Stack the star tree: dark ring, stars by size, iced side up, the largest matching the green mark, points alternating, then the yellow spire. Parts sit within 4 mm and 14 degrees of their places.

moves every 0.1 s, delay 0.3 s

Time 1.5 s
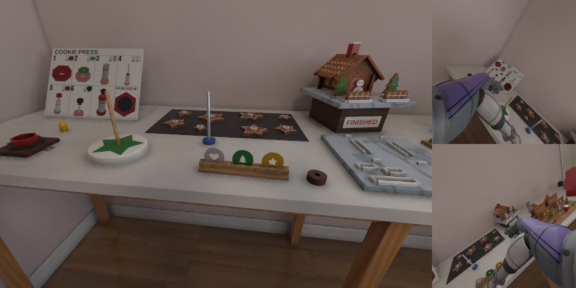C525 R541488292449553568580500560096t515488623i521606624m504606625r487607622e610488214 L425486296564540566572500430096t515512623i521394624m504394625r487393622e377531224

hold
R500498500 L500498500
R500495499e500495499 L500495499e501496502
R500490499e501489498 L500490499e501492502
R500485498e501483497 L501485498e502487501
R500481499e501479496 L501481499e502483501
R500477499e500475496 L500476499e503479503
R501473500501500500500e499473495 L500472500501500500500e504477505
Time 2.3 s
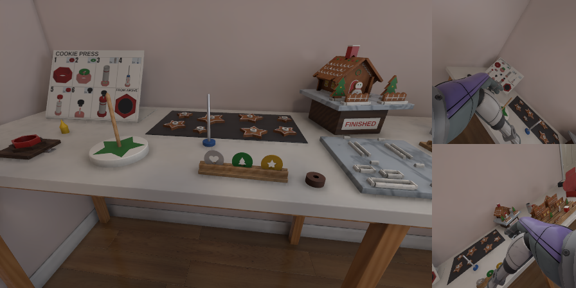C525 R541488293449553568580500560096t515488623i521606624m504606625r487607622e609489215 L424486296564540566572500430096t515512623i521394624m504394625r487393622e378532225

R500473500e499473495 L500473500e504477504
R500475500e499473496 L500475500e503477502
R500477500e499474497 L500478500e502478499
R500478500e499475497 L500478500e502478498
R500478500e499476497 L500478500e502479500
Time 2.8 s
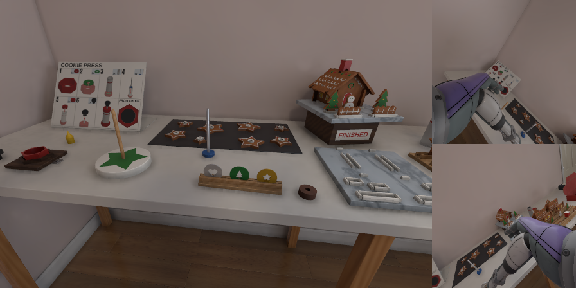C525 R541487296449552568580499560096t515488623i521606624m504606625r487607622e608488216 L424485299564539566571501430096t515512623i521394624m504394625r487393622e379533230

R500478500e499476497 L500477500e503478501
R500476500e499475497 L500476501e503477501
R500478500e499476497 L500479501e502479499
R500478500e499477497 L500479500e502479500
R500479501e499478497 L500479500e502480500
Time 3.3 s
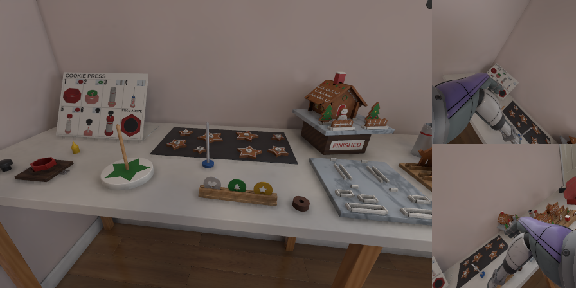C525 R540487299449552568580499560096t515488623i521606624m504606625r487607622e607487217 L423485302564540566571501430096t515512623i521394624m504394625r487393622e379534234

R500479500e499477497 L500478500e502479501
R500478500e499477497 L500478500e502479501
R500477500e499477497 L500477500e502478502
R500479500e499478498 L500479500e502479501
R500478500e499477497 L500478500e502479500
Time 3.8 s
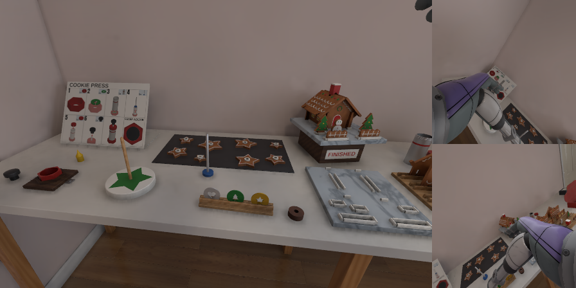C525 R540487301449552568580499560096t515488623i521606624m504606625r487607622e606487218 L423485305564540566571500430096t515512623i521394624m504394625r487393622e380534236

R500477500e499476497 L500478500e502478500
R500476500e499476497 L500476500e502478501
R500478500e499477497 L500478500e502479500
R500479500e499477497 L500478500e502479500
R500479500e499476497 L500479500e502480499
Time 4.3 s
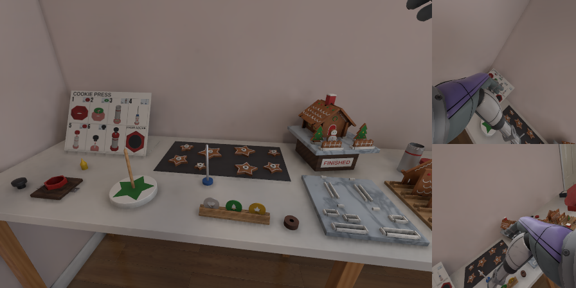C525 R539486304449552568580499560096t515488623i521606624m504606625r487607622e605486219 L422485307564540566571501430096t515512623i521394624m504394625r487393622e380534239

R500479500e499476496 L500479500e502480499
R500479500e499475496 L500480500e502480499
R500482501e499475496 L500482501e502481497
R500485501e500475497 L499485501e501483495
R500490501499500500500e500480498 L499491501e501488496
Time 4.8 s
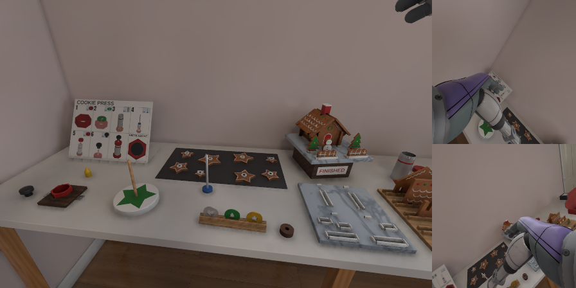C525 R539486307449552568580499560096t515488623i521606624m504606625r487607622e604485221 L422485310564539566571501430096t515512623i521394624m504394625r487393622e381535242

R500495502e500488500 L500495501499500500500
L500500502
R500500501
hold
hold
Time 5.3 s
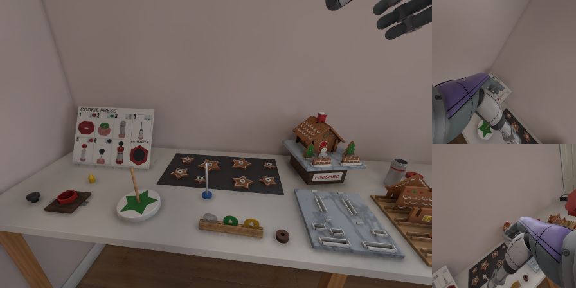C525 R538491311449553568580500560096t515488623i521606624m504606625r487607622e603483223 L421489314564540565571500430096t515512623i521394624m504394625r487393622e381537243

R500499499
Rm500499500
Ri498500500m500488501r500494501
Ri496500500m500457488r500467498
Ri495500500m502442464r502438474
Rm502456455r502445453
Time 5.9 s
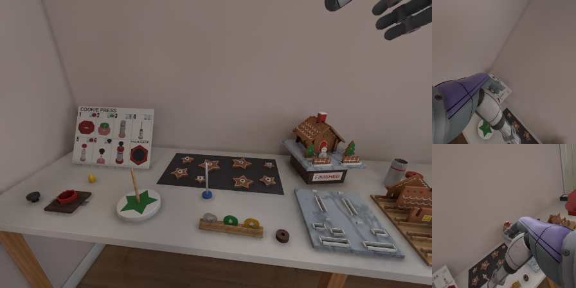C525 R538490311449553568580500560096t515488623i521606624m504606625r487607622e603483223 L421489314564540565571500430096t515512623i521394624m504394625r487393622e381537243

Ri498500500m502480465r504470450
Rr501493470
Rm500498493
Rm500500496r500500496
R501504502t500505501i500495501m500500497
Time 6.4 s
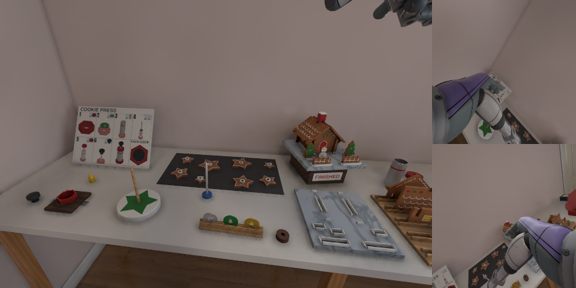C525 R538490311449553568580500560072t515488623i516604624m506545582r490541579e603483223 L421489314564540565571500430096t515512623i521394624m504394625r487393622e381537243

R503512507499498499500t500510501i500490501
R505524515497496498500t500512501i500489501
R507535522496495497500t500513500i500487500
R509543526496494497500t500513500i500487500
R510547527496493497500t500504500i500496500
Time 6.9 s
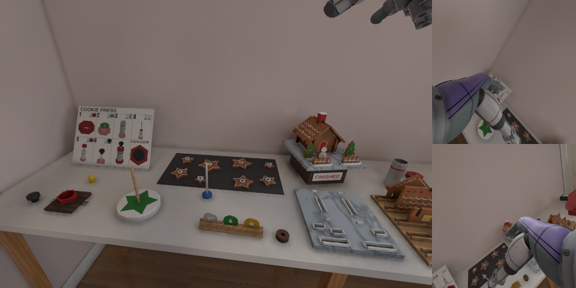C525 R538492312449553567579499561064t515493624i516600625m506543575r490540567e604484224 L421489314564540565571500430096t515512623i521394624m504394625r487393622e381537244

R510549527497493497500t500518499i500483499m500500498r500500498
R510550527498493497500t500505500i500497500m501500500r500500499
R510553526498493498500t501514499i501486499m500500499r500500499
R510552524499494499500t500496500i500505500m500500501r500500501
R510553523500494499500
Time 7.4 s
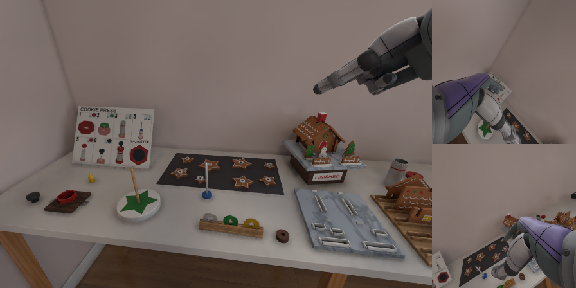C525 R542514324445560557572500569039t515509624i515583625m506543574r490540566e612493236 L421489314564540565571500430096t515512623i521394624m504394625r487393622e381537243

R510554522500494500500
R510553521500495500500
R510555520500495499500e508539512
R509553518499495498500
R510555517498495498500
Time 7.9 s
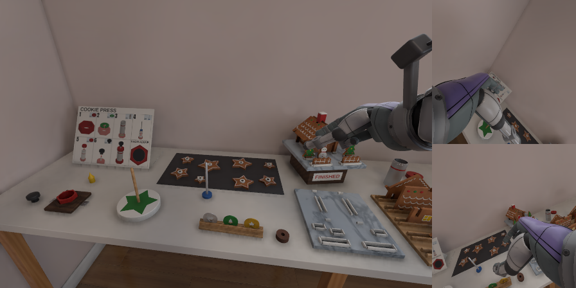C525 R547541336439562549563500578035t515513624i516581625m506543574r490540566e620513247 L421489314564540565571500430096t515512623i521394624m504394625r487393622e381537243

R510556516498495497500
R510555516497495496500
R509554516496495494500
R509556516496495493500
R508556516496495492500
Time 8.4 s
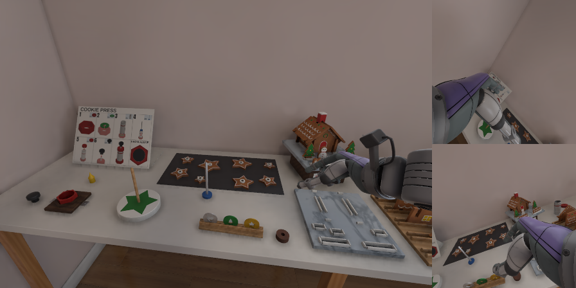C525 R552569345437565542555500583036t515512624i515582625m506543574r490540566e623532253 L421489314564540565571500430096t515512623i521394624m504394625r487393622e381537243

R508554515496495492500
R508555515496495492500
R508553514497496493500
R507552511497497493500
R505544508498498495500
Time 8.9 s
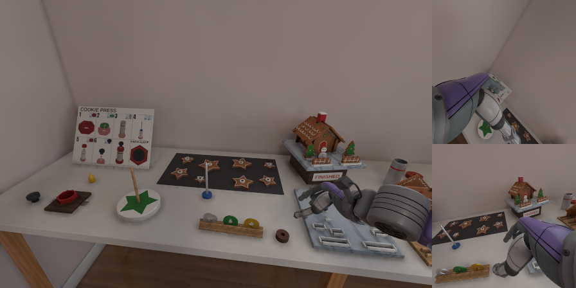C525 R557598353442575531547500588036t515512624i515582625m506543574r490540566e619559256 L421489314564540565571500430096t515512623i521394624m504394625r487393622e381537244

R503534504499499497500
R501522502
R500513500
hold
R500501500
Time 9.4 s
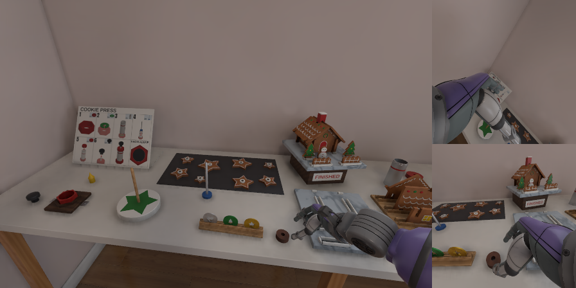C525 R560622358448582524542500591036t515512624i515582625m506543574r490540566e612572259 L421489314564540565571500430096t515512623i521394624m504394625r487393622e381537243

hold
hold
R495504502
R490509504
R486514505
R486515506
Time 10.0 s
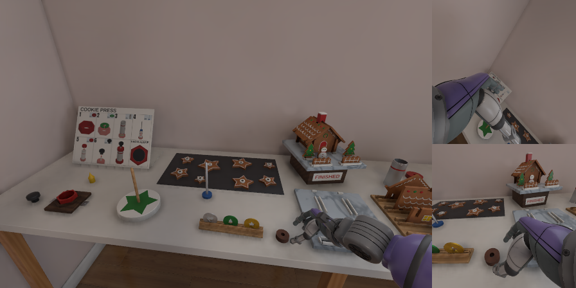C525 R560626358448582525542500591036t515512624i515582625m506543574r490540566e611574259 L421489314564540565571500430096t515512623i521394624m504394625r487393622e381537244

R489515504
R493514503
R496510502
R498507502
R499505500
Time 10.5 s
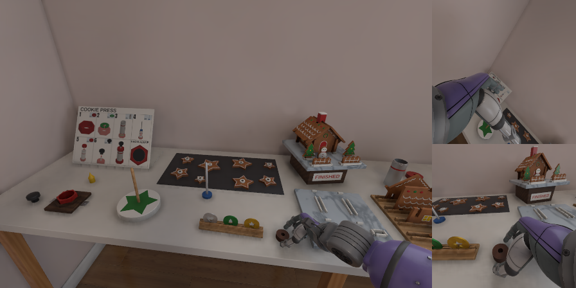C525 R554633360448582524542500591036t515512624i515582625m506543574r490540566e606581261 L421489314564540565571500430096t515512623i521394624m504394625r487393622e381537243

hold
Rt498501501i499500501
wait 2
R499504500t497500500
R499503500
hold
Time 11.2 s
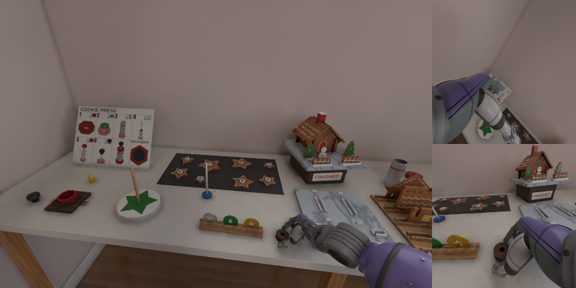C525 R553634361447581525542500591036t516512625i515581626m506543574r490540566e604582262 L421489314564540565571500430096t515512623i521394624m504394625r487393622e381537244

Ri500501500
R500503499
Ri500501499
Rt499502499i500498499
R500502500t499504500i500495500
Rt499505500i500495500
Ri500495500
Rt499504500i500495500
Rt499504500i500495500
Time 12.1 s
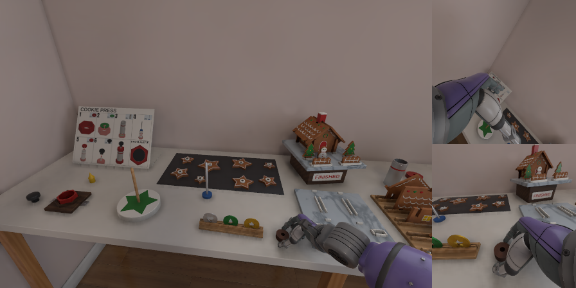C525 R553634361448582524542500591033t516513624i515579625m506543574r490540566e604582262 L421489314564540565571500430096t515512623i521394624m504394625r487393622e381537244

Rt499505500i500495500
Ri500495500
Rt499505500i500495500
Rt499506499i500495500
Ri500495500
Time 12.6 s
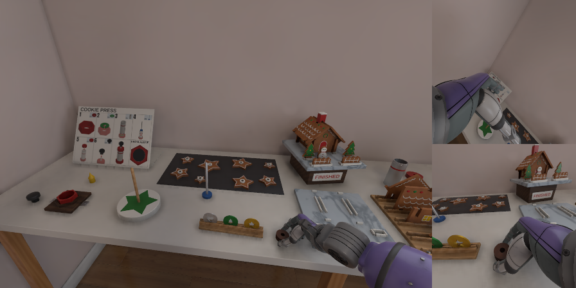C525 R553634361448582524542500591027t516516625i515573625m506543574r490540566e604582262 L421489314564540565571500430096t515512623i521394624m504394625r487393622e381537244

Rt499502500i500499500
Rt499506499i500494498m500500499r500500499
Rt500512498i501489497m500500497r500500497
R500500499t500515497i501485496
R500493500i502486497m500500497r500500497
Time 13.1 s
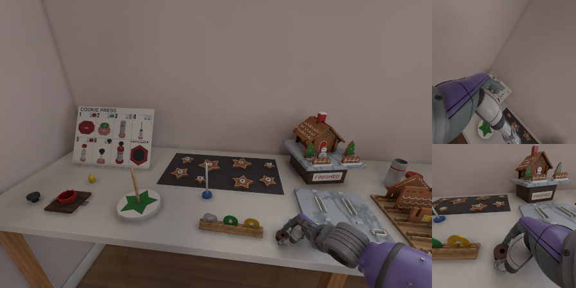C525 R553634361448582525542500591022t516520625i515570626m506543574r490540566e604582262 L421489314564540565571500430096t515512623i521394624m504394625r487393622e381537244

R500483500t500512498i502488498m500500497r500500497
R495470499500499500500t500508499i501493499m500500497
R488463497500499501500t500506499i500494499m500500497r500500497
R478458495m500500497r500501497
R468457493501499502500t501507499m500500497
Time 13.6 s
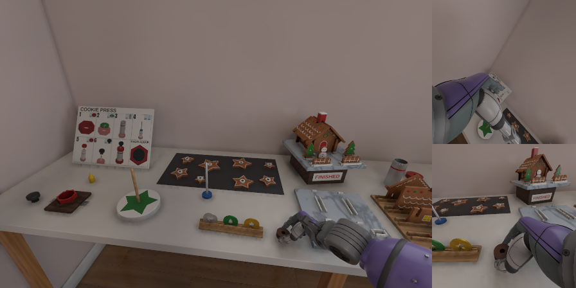C525 R553629361448582525542500591020t515521624i516568625m506544570r490540562e605581262 L421489314564540565571500430096t515512623i521394624m504394625r487393622e381537243

R461459493501498503500m500501498
R457462493501498503500t501509499i501492498m500501498r500501499
R452465493501499503500t500507499i501494499r500501499
R450469494501499502500t500508499i501493498
R448474495501499502500t500509498i501492498m500500499
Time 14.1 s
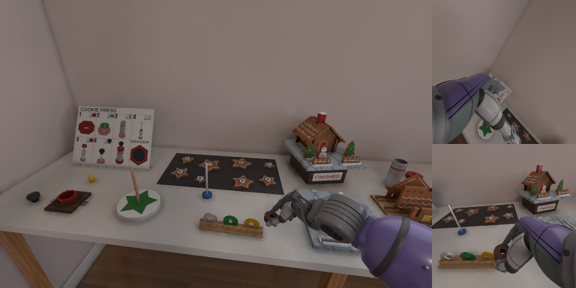C525 R538608358445580524540500591021t516520624i515569626m506544566r490541558e605578266 L421489314564540565571500430096t515512623i521394624m504394625r487393622e381537244

R447476495t501508499i501493499r500501499
R446478494500500502500i501493499
R445479495t500506499i501493499
R449483496t500507499i501492498m500500501r500499501
R453485496t500506499i501493498
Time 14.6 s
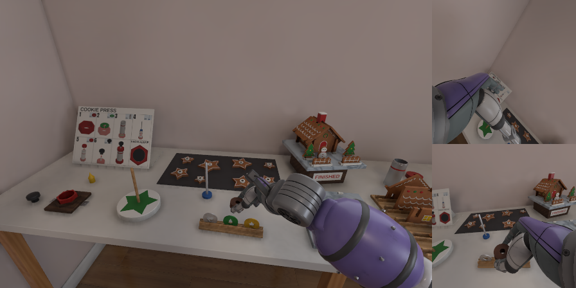C525 R512594355442577525539500592021t516521624i515569626m506545564r490543557e591583278 L421489314564540565571500430096t515512623i521394624m504394625r487393622e381537244

R465489497t500507499
R476493498
R489497499e493497506
hold
hold
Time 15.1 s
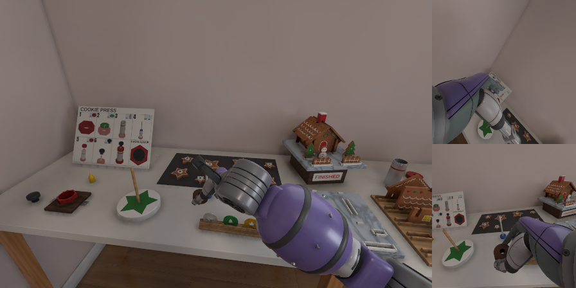C525 R489586353441577525540500592021t516520624i515569625m506545565r490542558e570585290 L421489314564540565571500430096t515512623i521394624m504394625r487393622e381537244

hold
hold
B504497503
B512492508
B521485514
R501502503500500500500 B530479520
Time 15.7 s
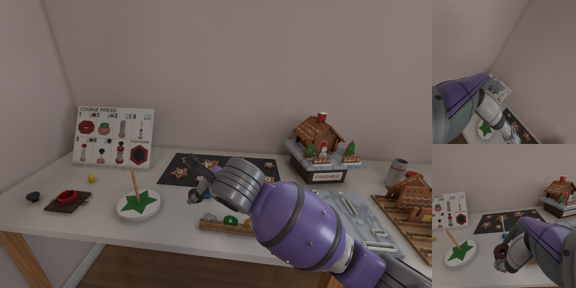C525 R487585353441577525540500592021t516520624i515569625m506545565r490542558e568584292 L421488314564540565571500430096t515512623i521394624m504394625r487393622e381537244

B537474525
B544471530
R500500501 B549468533
B552465535
B554463536
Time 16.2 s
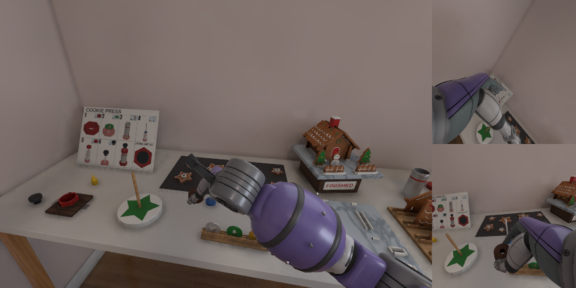C525 R487585353441577525540500592021t516520624i515569625m506545565r490542558e568584292 L421488314564540565571500430096t515512623i521394624m504394625r487393622e381537244

B553464536
B551466535
B548468533
B544471530
B539474526
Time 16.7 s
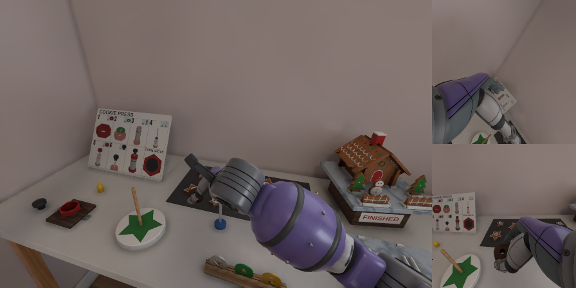C525 R487585353441577525540500592021t516520624i515569625m506545565r490542558e567584291 L421488314564540565571500430096t515512623i521394624m504394625r487393622e381537243

B531479521
B522484516
B514490510
hold
hold
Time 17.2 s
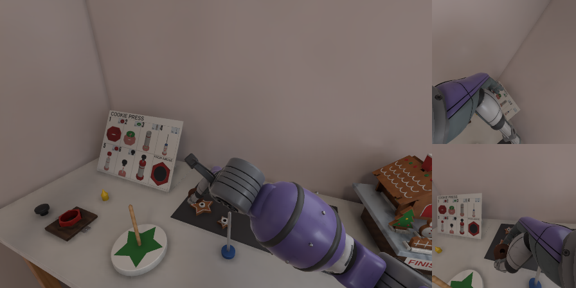C525 R487585352441577525540500592021t516520624i515569625m506545565r490542558e567583291 L421489314564540565571500430096t515512623i521394624m504394625r487393622e381537243

hold
hold
hold
hold
hold
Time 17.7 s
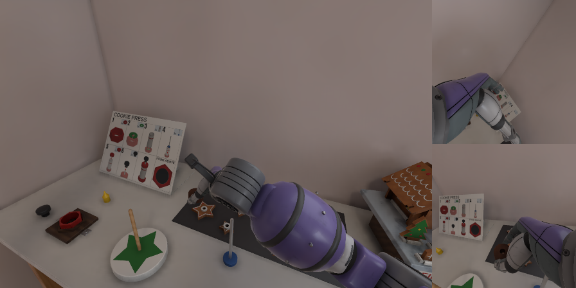C525 R487585353441577525540500592021t516520624i515569625m506545565r490542558e568584292 L421488314564540565571500430096t515512623i521394624m504394625r487393622e381537244

hold
R491498499e496494505
R480496499500499500500e491488512
R466494497500498501500e484480519
R456493496e477473523
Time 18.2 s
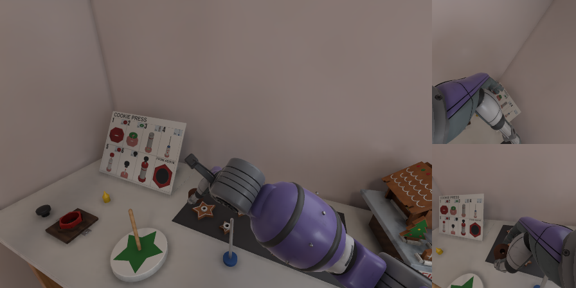C525 R487585353441577525540500592021t516520624i515569625m506545565r490542558e568584292 L421488314564540565571500430096t515512623i521394624m504394625r487393622e381537244

R450492495500499499500e468466524
R447493494499500497500t501508499i501492499e460463522
R445495493498501496500t501510498i501491498m500500499r500501499e452460520
R447497493498502495500t501511498i501489498e450459515
R456504494498502495500t501513498i502488497e457465509
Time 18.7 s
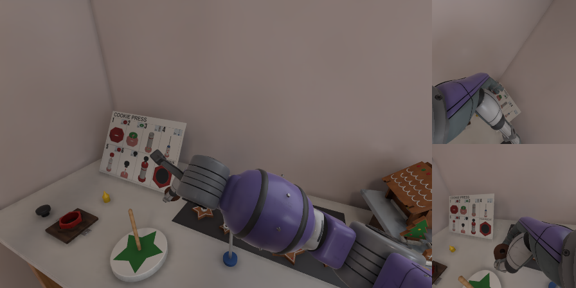C525 R470582351440577524538500593021t516520624i515569625m506545565r490542558e558573301 L421488314564540565571500430096t515512623i521394624m504394625r487393622e381537244

R469510496499501496500t501514497i502486496m500500499r500500499e469475503
R485514498e485487501
R495511500e496493500
R501508500t501512498i502488498
Rt500508499i501493499
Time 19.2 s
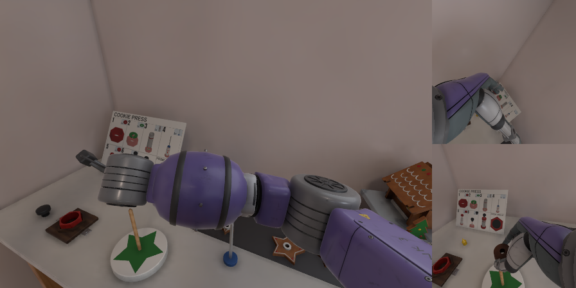C525 R447583348447582523540500592020t516521624i515568625m506545564r490543557e537555307 L421488314564540565571500430096t515512623i521394624m504394625r487393622e381537244

Rt500506499i501494499
Rm500500501r500500501
R500501500
R499505500m500500502
R499509499e499498501
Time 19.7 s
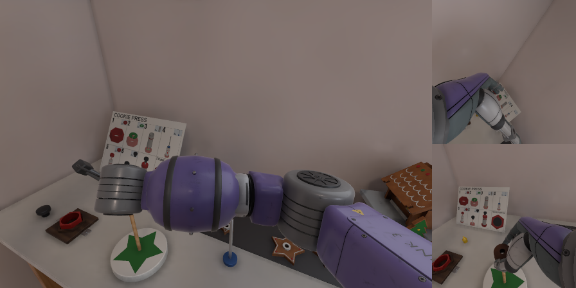C525 R445587348447582523540500592021t516520624i515569625m506545563r490543556e536554307 L421489314564540565571500430096t515512623i521394624m504394625r487393622e381537243

R499512499e499496501
R500513500e500498501
R500517500
R500523500
R500530500
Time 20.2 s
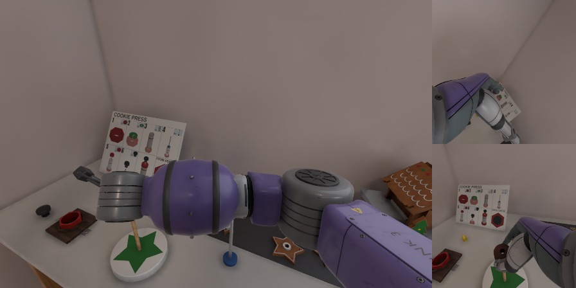C525 R445591348447582523540500592021t516520624i515569625m506544565r490543557e535553307 L421489314564540565571500430096t515512623i521394624m504394625r487393622e381537244

R500536500
R500539500
R500538500e496513495
R501538500e494508496
R501538500e493510495
